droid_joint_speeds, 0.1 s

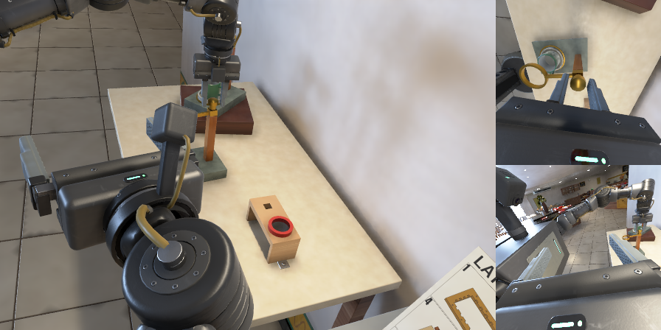R joints 63 56 -18 132 -38 42 -68, 339 -155 1314, -20 98 -7, 98 19 -5, 110. L joints 110 24 -130 51 -77 34 12, 657 392 1019, 0 0 -100, 98 -20 0, 36. Torso joints 730. Base. Camera 323 -519 1567, 36 71 -61, 92 -36 13

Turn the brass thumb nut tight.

[-0.01, 0.00, 0.00, 0.00, 0.00, 0.00, -0.01, 0.00, -0.03, 0.01, 0.07, -0.04, -0.05, -0.05, 1.91, 0.67, 0.003, 0.000, 0.000, 0.00]
